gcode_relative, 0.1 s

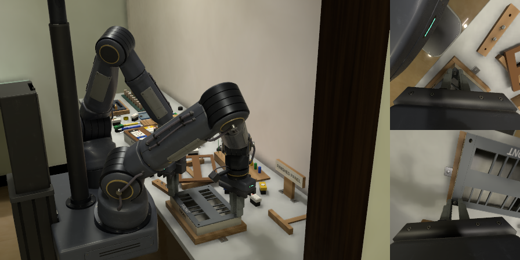R 404 -185 825, 0 0 -100, -31 95 0, 14. L 275 20 825, 0 0 -100, 79 62 0, 14. Base. Camera -200 -1285 1576, 37 86 -36, 92 -40 -2

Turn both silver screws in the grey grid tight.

T1 G91 G1 X0.0 Y0.0 Z0.0 A-0.1 B0.0 C10.6 S0.3
T2 G91 G1 X0.1 Y0.3 Z0.7 A-0.1 B0.2 C10.6 S0.4
